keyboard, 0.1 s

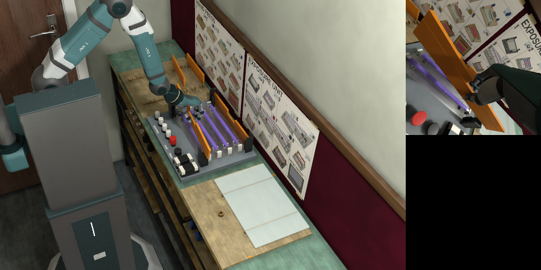R -39 1233 1409, 7 100 -6, 91 -4 42, 3, tips 15 39 125, 24 57 125, 7 56 126. Base. Camera 2225, 0 68 73, 100 0 0

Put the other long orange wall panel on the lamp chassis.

> a1 f11 w2 x2
